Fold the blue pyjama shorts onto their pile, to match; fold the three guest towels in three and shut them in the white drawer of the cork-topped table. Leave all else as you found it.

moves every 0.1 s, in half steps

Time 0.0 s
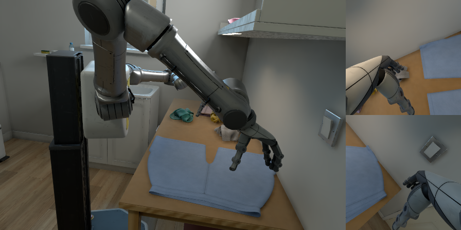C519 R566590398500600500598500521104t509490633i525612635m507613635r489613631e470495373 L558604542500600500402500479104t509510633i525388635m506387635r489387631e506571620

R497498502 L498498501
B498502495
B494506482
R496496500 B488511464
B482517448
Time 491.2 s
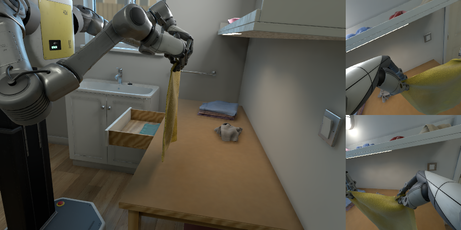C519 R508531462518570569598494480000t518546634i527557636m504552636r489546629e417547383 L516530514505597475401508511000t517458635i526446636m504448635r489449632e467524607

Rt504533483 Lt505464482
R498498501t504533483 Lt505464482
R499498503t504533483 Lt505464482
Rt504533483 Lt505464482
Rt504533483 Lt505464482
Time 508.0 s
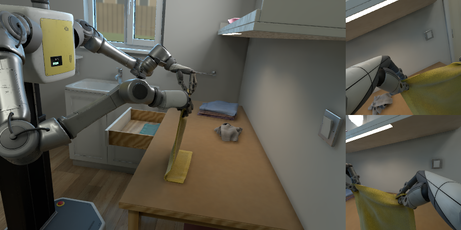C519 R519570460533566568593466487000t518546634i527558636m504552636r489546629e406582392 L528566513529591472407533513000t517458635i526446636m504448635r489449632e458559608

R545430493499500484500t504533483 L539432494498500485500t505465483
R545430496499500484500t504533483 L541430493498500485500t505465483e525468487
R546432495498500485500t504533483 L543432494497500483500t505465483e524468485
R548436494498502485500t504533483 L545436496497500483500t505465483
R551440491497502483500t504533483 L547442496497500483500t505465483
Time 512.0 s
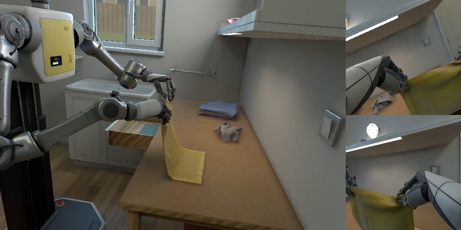C519 R499582463546560566585448488000t518546634i527558636m504552636r489546629e379597400 L503578516546583469415551511000t517458635i526446636m504448635r489449632e436579615

R452534506t504533483 L449536506t505465483
R452534506t504533483 L452534506t505465483e462518512
R452532506t504533483 L450534507t505465483e464516513
R452530506t504533483 L450532507499500503500t505465483e461518513
R452532506t504533483 L448534507t505465483e456520509
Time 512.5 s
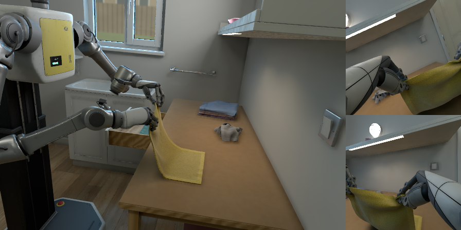C519 R487591465545560567585449488000t518546634i527558636m504552636r489546629e365600402 L491588517545584469414550511000t517458635i526446636m504448635r489449632e425585617

R453530508t504533483 L449532506t505465483
R450530507t504533483 L449532506t505465483
R450530507t504533483 L448532507t505465483
R450530507t504533483 L448530507t505465483
R450530507t504533483 L448530507t505465483e456510513
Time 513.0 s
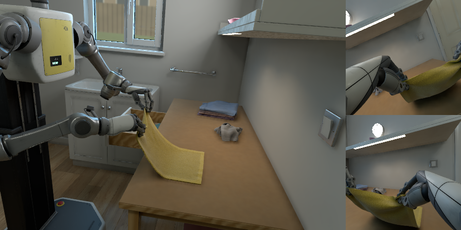C519 R475599467545560567585449488000t518546634i527558636m504552636r489546629e351600406 L478596519545584469414550511000t517458635i526446636m504448635r489449632e412590619

R449528506t504533483 L448532507t505465483
R448528507t504533483 L448532507t505465483
R449528509t504533483 L448530507t505465483
R448528507t504533483 L446528508t505465483e452502514
R449526506t504533483 L448528507t505465483
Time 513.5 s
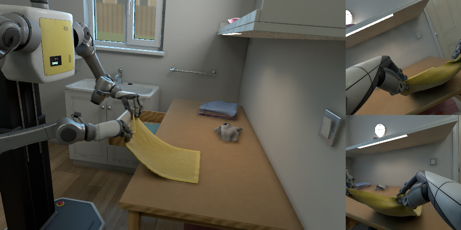C519 R462607468545560567585449488000t518546634i527558636m504552636r489546629e337599409 L465604521545584469414550511000t517458635i526446636m504448635r489449632e399592623

R458522505t504533483 L458522505t505465483
R470518505t504533483 L467518504t505465483
R483508503t504533483 L482508502t505465483
Rt504533483 Lt505465483
Rt504533483 Lt505465483
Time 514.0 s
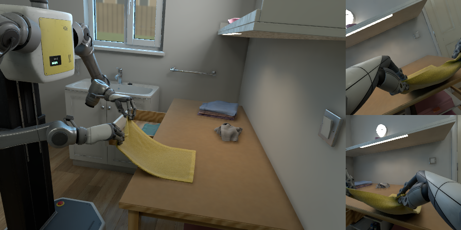C519 R456610469545560567585449488000t518546634i527558636m504552636r489546629e330597411 L458608522545584469414550511000t517458635i526446636m504448635r489449632e392592624

Rt504533483 Lt505465483
Rt504533483 Lt505465483
Rt504533483 Lt505465483
Rt504533483 Lt505465483
Rt504533483 Lt505465483
R500500500500500504500t504533483 L501498502501500502500t505465483
R503498501501500509500t504533483 L506498501501500506500t505465483
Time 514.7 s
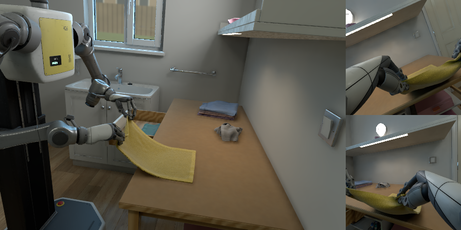C519 R456611469543560567586451488000t518546634i527558636m504552636r489546629e330597410 L458608522543585470413549511000t517458635i526446636m504448635r489449632e393592624

R507498500502500515500t504533483 L514498500501500513500t505465483
R513498499501500521500t504533483 L522498501503500520500t505465483
R516498499502500525500t504533483 L527500502503502524500t505465483e555490494
R519498500503502527500t504533483 L529500501504502526500t505465483e562488494
R519498500504502526500t504533483 L529500501504500526500t505465483e561488492
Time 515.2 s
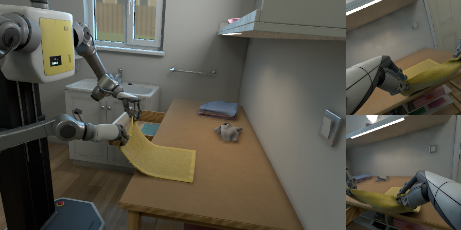C519 R460611469531566568594469487000t518546634i527558636m504552636r489546629e338598407 L464608522526592471406531513000t517458635i526446636m504448635r489449632e403590623

R518498498504500526500t504533483 L526502500506500525500t505465483
R516500499502500525500t504533483 L528502499504500526500t505465483
R518500498502500525500t504533483 L529502498504500526500t505465483
R520502497502500525500t504533483 L529504498505500523500t505465483
R521504496502500522500t504533483 L530506495504500521500t505465483
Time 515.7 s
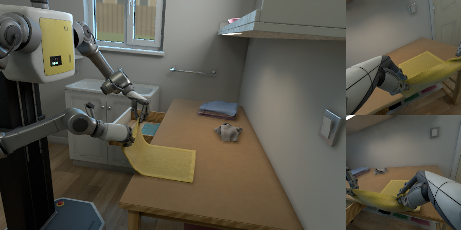C519 R464612469516569570599491486000t518546634i527558636m504552636r489546629e351598402 L471610522506597475401509514000t517458635i526446636m504448635r489449632e417587620

R521506496503500520500t504533483 L530510495502500518500t505465483
R524510497503500517500t504533483 L533512496503500517500t505465483
R523514495501500516500t504533483 L534516498502500515500t505465483e541482491
R523518495501500516500t504533483 L535520495502500515500t505465483
R524518497502500515500t504533483 L533522496502500515500t505465483
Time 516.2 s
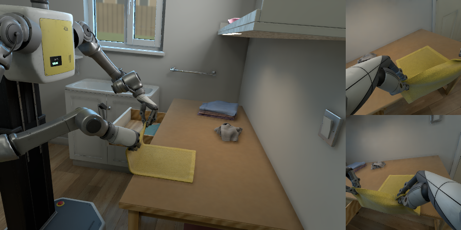C519 R470616468505569572599507486000t518546634i527558636m504552636r489546629e362597398 L480615520491597477401494514000t517458635i526446636m504448635r489449632e427583618

R522520498502500515500t504533483 L530522495502500515500t505465483
R520522497501500516500t504533483 L527524497502500515500t505465483
R517522497501500516500t504533483e540490489 L525526498503500517500t505465483
R515524498502500518500t504533483 L525528498503500517500t505465483
R512526497502500518500t504533483 L522528498502498518500t505465483
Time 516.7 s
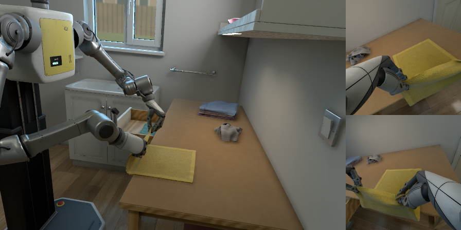C519 R475622467495568573597522487000t518546634i527558636m504552636r489546629e372596396 L486622519476595480403479514000t517458635i526446636m504448635r489449632e434581614

R512528497502500518500t504533483 L520530497501498516500t505465483
R512530497502500518500t504533483 L518532498502500515500t505465483
R511530498502500515500t504533483 L516534499502500515500t505465483
R511530498501500513500t504533483 L516534499503500512500t505465483
R509530499500502512500t504533483 L513534499502500511500t504465483
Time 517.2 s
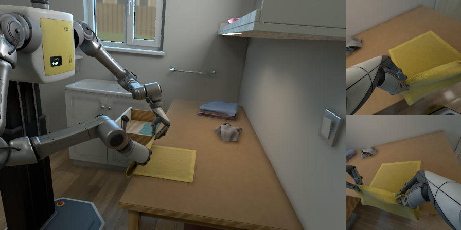C519 R478630467485565575593535487000t518546634i527558636m504552636r489546629e379595396 L491631519464591481407466513000t517458635i526446636m504448635r489449632e438581609

R509532499501502509500t504533483 L511534498502500511500t504465483
R507528500501500509500t504533483 L509530499501500509500t504465483
R504522500500500507500t504533483 L504524500501500506500t504465483
R502514499500500504500t504533483 L503514501t504465483
Rt504533483 L498506501501500502500t504465483
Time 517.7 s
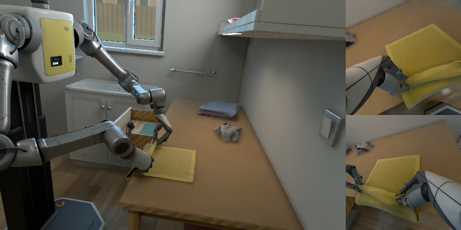C519 R480636467482563575590541487000t518546634i527558636m504552636r489546629e382595397 L492637519458589482409460513000t517458635i526446636m504448635r489449632e440581606

Rt504533483 Lt504465483
Rt504533483 Lt504465483
Rt504533483 Lt504465483
Rt504533483 Lt504465483
Rt504533483 Lt504465483
Rt504533483 Lt504465483
R504498500t504533483 L500500500t504465483
R512500500t504533483 L502502499498498501500t504465483
R519500500t504533483 L502504499t504465483
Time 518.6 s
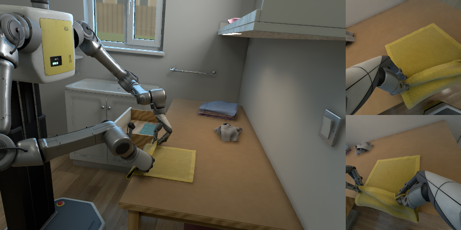C519 R481636466482563575590541487000t518546634i527558636m504552636r489546629e384595398 L492638518457589482410459513000t517458635i526446636m504448635r489449632e440582605

R519500500t504533483 L501504502t504465483
Rt504533483 L501502502t504465483
Rt504533483 Lt504465483
Rt504533483 L497498499499500498500t504465483
Rt504533483 Lt504465483
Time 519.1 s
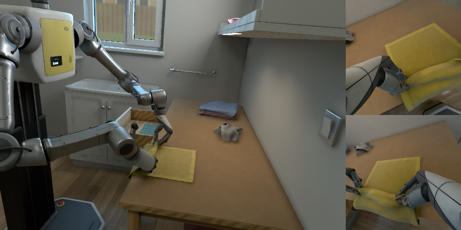C519 R483636466482563575590541487000t518546634i527558636m504552636r489546629e386594398 L493638518458589481410459512000t517458635i526446636m504448635r489449632e440582605

R500498500t504533483 Lt504465483
Rt504533483i494480490r500501500 Lt504465483
R503498501t502523489i495487494m502493496r500505501 L501500502t503474488i496513494m502505496r500496500
R503498501t499502497i498501498m503507499r499516502 L503498501t500495496i499495500m502492499r500490501
R504498500t497485500i500514501m502518500r500524502 L504498500t498512499i500485500m501483500r500482501
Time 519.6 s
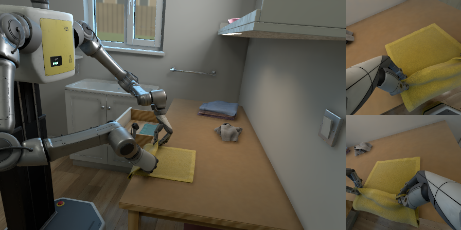C519 R484636466482563575590541487000t518547633i525560636m505554635r489553630e386594398 L493638518458589481409459513000t517457634i526444636m505445635r488444632e440582605

R504496500t497481501i500513499m501516500 L504498500t497515500i500483500m501487500r500486500
R504496500t497482501i500511499m501515500r500510500 L504498500t497516501i499485499m501486501r500492499
R504498500t499493500i500504499m500506500r500505500 L504498500502500499500t499506500i499494499m501493500r500494499
Rt500499500i500501500m500502500r500504500 Lt500501500m501497500
R500498500i500499500 Li500501500
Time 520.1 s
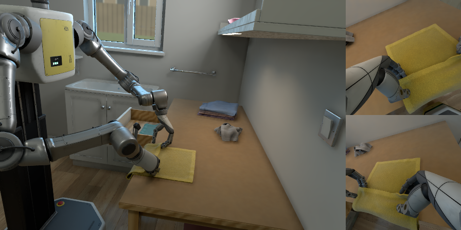C519 R485636466482563575590541487030t515528634i525574635m506574635r489572631e388594398 L495638518458589481409460512029t515472634i525426635m507427635r488427631e441582604

Rr500503501
hold
R500498500499498498500 L500498500
R511498498495498496500 L509498499499500498500
R524498497494498494500 L521498499500500496500
R530496495491498494500 L527498497499500494500e514490492
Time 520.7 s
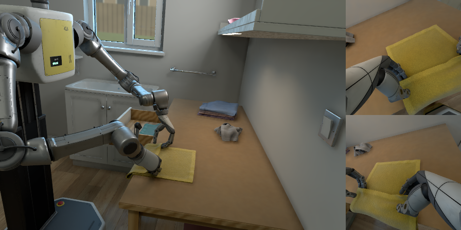C519 R488636465482566573591539487028t515528634i525573635m506573635r489574631e390594399 L497638518459589481409461512028t515472634i525427635m507427635r488426631e441581604

R533494496490496492500r499501500 L528496496499500491500
R530494495490496492500 L528494496499500491500
R530494495487496491500r500499500 L526494496501502490500
R528492496483496492500 L525490494503502489500
R530490495480494491500 L523490495506502487500
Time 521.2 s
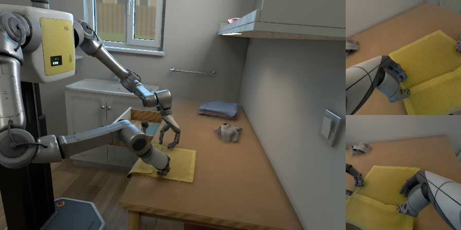C519 R496635464484574565594531487028t515528634i525573635m506573635r488574632e397591400 L505638517466592482406468513028t515472634i525427635m507427635r488426631e444580601

R530490495480494491500 L523488495506502487500
R529490494482494490500 L523490495506502487500
R517494497487498494500 L515492498
R506494499493500497500
R498498501499500498500 L498496501499500498500
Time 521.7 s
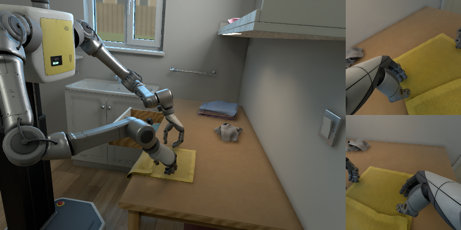C519 R502634462487583555596524487028t515528634i525573635m506573635r489574632e403590401 L510636516473595486404475513028t515472634i525427635m507427635r488426631e446579599

hold
hold
R504494500494500499500t500498500i500502500m500501500r500501500 L506494499502500496500t500502500i500498500m500497500r500498500
R513488499488498496500t499495500i500505500m500505500r500505500 L513488499503500493500t499506500i500494500m500494500r500494500
R524482497480496494500t499492500i500508500m500508500r500508500 L524482497505502490500t499509500i500491500m500491500r500491500
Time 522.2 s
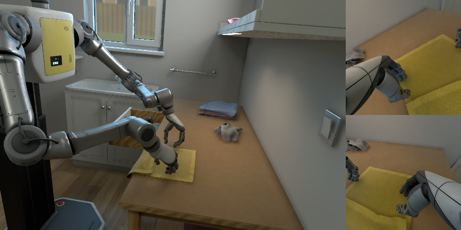C519 R504633462488585552597522486032t515526634i525575635m506575635r489576632e404589401 L511635516476596487403477513033t515474634i525425635m507424635r488424631e446579599

R530482495474496493500t498490500i500510500m500510500r500510500 L530480495507502489500t498510500i500490500m499490500r500490500
R535484495471496492500t499491500i500509500m500509500r500509500 L533480493508502486500t499508500i500492500m499492500r500492500
R535488495470494490500 L533482493508502486500
R533490496470494490500 L532486494508502486500m500498500
R533492496471496492500 L532492494506502487500
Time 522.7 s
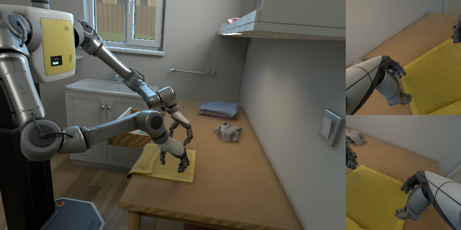C519 R513631459492595529598512487055t513515634i525587635m506587635r489587632e413586404 L520631515486599493402487514055t513485634i525413635m506413635r488413631e450577595

R533494496474496493500 L532496494506500487500
R533500496477498493500 L533498493504500488500
R533504496481500493500 L533504493504500491500e517492478
R535508495482500495500 L535508495505500492500
R532512494483500496500 L533512493505500492500
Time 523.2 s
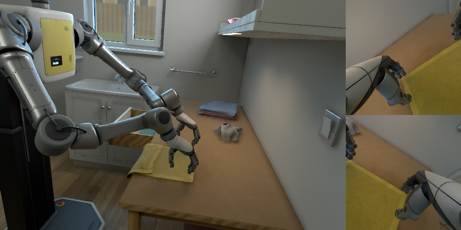C519 R522632457497599510599504487056t513515634i525587635m506587635r489587632e421583410 L530632513495600498401496514055t513485634i525413635m506413635r488413631e454575590

R532516494483500496500 L530516495503500493500
R526516496488500496500 L526516496502500492500
R518510498491500496500 L518512498
R508504497 L508506497
hold
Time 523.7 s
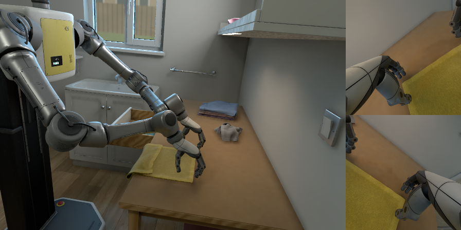C519 R528635456499600500599501487056t513515634i525587635m506587635r489587632e426582414 L536636512499600500401500514055t513485634i525413635m506413635r488413631e455576585

hold
hold
R498504501 L498504501
R497516502 L498512501
R496526500499500498500 L496520500
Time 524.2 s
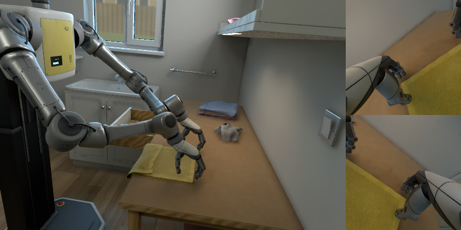C519 R528638456500600500599500486056t513515634i525587635m506587635r489587632e426582415 L536637512500600500401500514055t513485634i525413635m506413635r488413631e454576585

R496528500 L496518500
R496526500 L496516500502500499500
R496526500 L497518502
R497522499 L496520500
R496520500 L498512501
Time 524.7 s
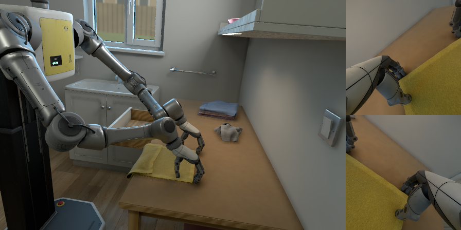C519 R528642456500600500599500487056t513515634i525587635m506587635r489587632e425584417 L536642512500600501401500514055t513484634i525413635m506413635r488413631e453578583

R496518500 L500502500
hold
Lt500501500
R496516500
hold
R496514500t501504500i500496500m500497500r500496500 L500502500t501497500i500503500m500503500r500503500
R496510500t501506500i500495500m500495500r500495500 Lt501495500i500505500m500505500r500505500
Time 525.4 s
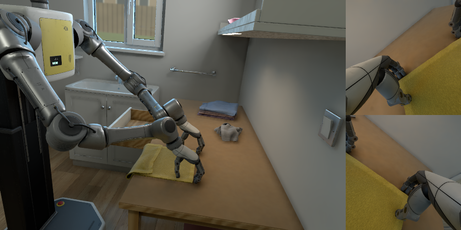C519 R528642456499600500599501487055t513515634i525586635m506586635r489587632e425584417 L536642512500600501401500514055t513485634i525414635m506414635r488413631e453578583

R496508500i500495500r500495500 Lr500505500
R497506499i500495500m500495500r500495500 L500504500i500504500m500504500r500505500
Ri500495500m500495500r500494500 Li500504500m500504500r500505500
R498506501i500495500m500495500r500494500 L500502500t500499500i500504500m500504500r500505500
Ri500495500m500495500r500494500 Li500504500m500504500r500505500
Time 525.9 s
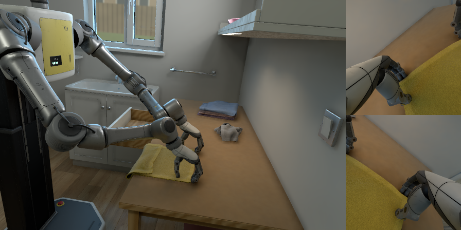C519 R528642456499600500599501487046t513516634i525578635m506578635r489577632e425584417 L536642512500600501401499514047t513485634i525421635m506421635r488422631e453578583

R498504501t501505500i500495500m500495500r500494500 Li500504500m500504500r500505500
Rt501506500i500495500m500495500r500494500 Lt500499500i500504500m500504500r500505500
Ri500495500m500495500r500494500 Li500504500m500504500r500505500
Rt501506500i500495500m500495500r500494500 L497504499i500504500m500504500r500505500
Rt501507500i500495500m500495500r500494500 Li500504500m500504500r500505500
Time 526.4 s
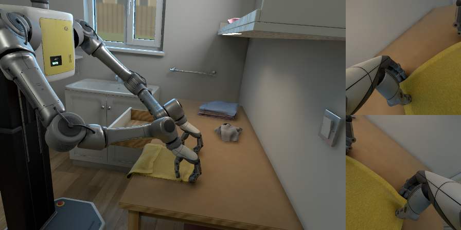C519 R528642456499600500599501487037t513516634i525570635m506570635r489567632e425584417 L536642512500600501401500514042t513486634i525427635m506428635r488430631e453578583

Ri500495500m500495500r500494500 Li500504500m500504500r500505500
Rt500503500i500495500m500495500r500494500 Li500504500m500504500r500505500
Ri500495500m500495500r500494499 Li500504500m500504500r500505500
Ri500494500m500495500r500494499 Li500504500m500504500r500505500
Ri500494500m500495500r500494500 Li500504500m500504500r500505500
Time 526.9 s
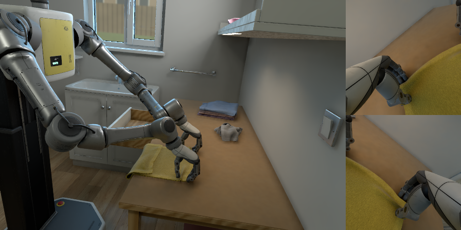C519 R528642456499600500599501487029t513516634i525562636m506562635r489558631e425584417 L536642512500600501401499514035t513485634i525434635m506434635r489438631e453578582

Ri500494500m500495500 Li500505500m500504500r500505500
Ri500494500m500495500r500495500 Li500505500m500505500r500505500
Ri500493499m500495500 Li500505500m500505500r500505500
Rm500494500 Li500505500m500505500r500506500
Rt502514499i499495498m500498499 L498504501499498498500i500506500m500505500
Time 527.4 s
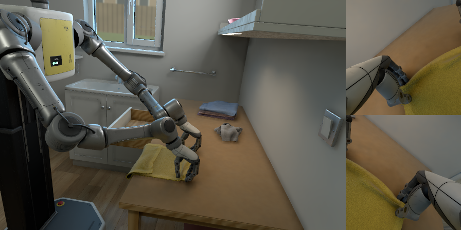C519 R528642456500600500599500487021t513516634i525553635m506554636r489551631e425584417 L536642512500600501401500514029t513485634i525440636m506441635r488446632e453578582

Rt503528495i497490496m500495497 Li500507499m500505500
Rt505540490i495485493m499492495 Li500507499m500505500
Rt505541487i495485492m499491495 L497504499t501494500m500503500
Rt504536488m499492497 Lt502480498i498507497m500503498
Rt504535487 Lt504466493i496513494m500506496
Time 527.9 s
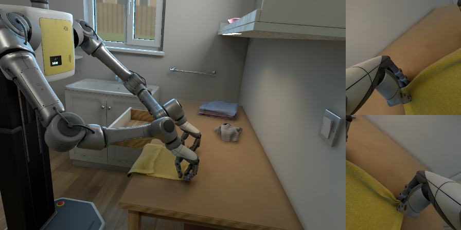C519 R527642456499600500599501487003t515528634i524547633m504548633r489551631e425584417 L536642512500600501401500513019t513483634i525449635m506448635r489449632e453578582

Rt504535488i495487493 Lt505457488i495517492m500509495
Rt504535487 Lt503466489m499508497
Rt504536487 Lt503468489i496513493m499508497
Rt504536487 Lt504466488
R502502499t504536487i495485492 Lt504466487
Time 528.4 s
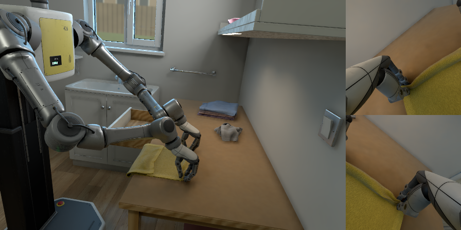C519 R527642456500600500599500487002t515530634i524548634m503548634r489550631e425584417 L536642512500600500401500513001t515470633i524454633m508451634r489449632e453578582

Rt504536486m502493496 Lt504466487
R502504499t504535486 Lt504466487
Rt504535486 L501504502t504466487
Rt504535486 Lt504466487
Rt504535486 Lt504466487
Rt504535486 Lt504466487
Rt504535486 Lt504466487
Rt504535486 Lt504466487
Rt504535486 Lt504466487
Rt504535486 Lt504466487
Rt504535486 L501502502t504466487
Rt504535486 Lt504466487
Rt504535486 Lt504466487
Rt504535486 Lt504466487
Rt504535486 Lt504466487
Rt504535486 Lt504466487
Rt504535486 Lt504466487
Rt504535486 Lt504466487
R500498500499500494500t504535486 L498496501500500496500t504466487
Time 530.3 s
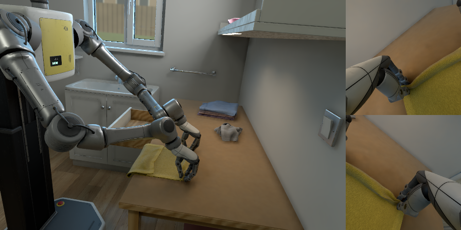C519 R528642456500600500599500486002t515530634i524548634m503548634r489550631e425584417 L536642512500600500401500513001t515470633i524454633m508451634r489449632e453578583

R497488502498500489500t504535486 L496486500498500489500t504466487
R492476503498500482500t504535486 L491474501497502483500t504466487
R487466501498502478500t504535487 L487464501496502479500t504466487
R482462502497502476500t504535487 L480462503497500476500t504466487
R480466503497500476500t504535487 L479464504496500474500t504467487
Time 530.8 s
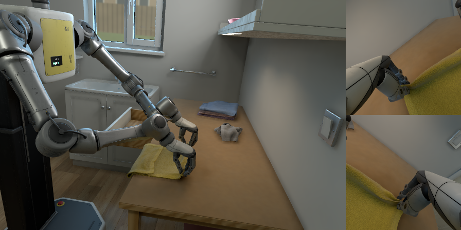C519 R526635456516599497598483486002t515531634i525550634m503549634r489550631e418588414 L534635512516599498402516513001t516468634i524453633m508450635r489449632e449581588

R478470502497500473500t504535486 L479470504496500474500t504467487
R476472503497500473500t504534486 L476472503497500473500t504467487
R470472505496500472500t504534486 L472472504496500472500t504467487
R467474504495500473500t504534486 L467474504496500472500t504467487e464520522
R465478505495500473500t504534486 L465478505495500473500t504467487
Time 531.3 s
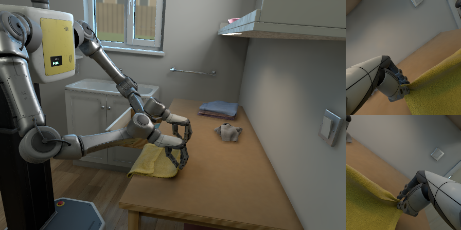C519 R520628457539592494591461487002t516532634i525550634m503550635r489550631e407594412 L528628513539592495409539513001t516468633i524452633m508450635r489449632e440587594

R465480505497500473500t504534486e455518495 L465482505496500474500t504467487
R465484505497500473500t504534486e455518495 L465484505496500474500t504467487
R463488504497500476500t504534487 L464486506497500476500t504467487
R461490506497500476500t504533487 L461490506497500476500t504467487
R459490507497500476500t504533487 L459490507497500476500t504467487
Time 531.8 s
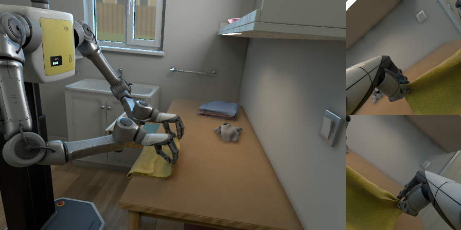C519 R512624458558581492580442488001t516533634i525551635m503550635r488551631e394599411 L520624514558581492419558511000t516468633i524452634m508450635r489449632e429592598

R457492506498500478500t504533487 L458492505498500478500t504467487
R457494506496500479500t504533487 L457494506496500479500t504467487e469510515
R458498505496500479500t504533487 L457496506496500479500t504467487
R458500505498498478500t504533487 L459498507496500479500t504467487
R458504505499498479500t504532487 L459504507497500480500t504468487
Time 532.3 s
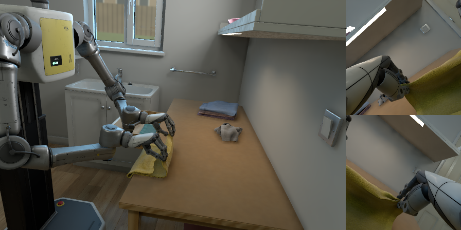C519 R502623460572569490568428490001t516534634i525552635m503550635r488551631e382602412 L510622516572569490432572509000t516467634i525452634m508449635r489449632e420596602

R458508505497500480500t504532487e475502490 L459508507497500480500t504468487
R461512506498500482500t504532487 L461512506498502482500t504468487
R461516506498500482500t504532487 L461516506498502482500t504468487
R464518506497500483500t504532486 L463518504498500482500t504468487
R463520504497500483500t504532486 L463522504497500483500t504468487
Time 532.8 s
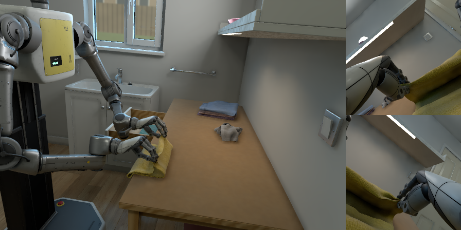C519 R493626461582557488556418492001t516534633i525552635m503551636r488551631e376603410 L500626517582557488444583508000t516467633i525452634m508449635r489449632e414598604

R465520505498498485500t504532487 L465520505497500488500t504468487
R469522503498500489500t503532487 L468520506498500489500t504468487
R472522504499500491500t503532487 L472524504499500491500t504468487
R471526506t503532487 L472528504500500493500t504468487
R473528503499500494500t503532487 L474528504500500496500t504468487e496504493
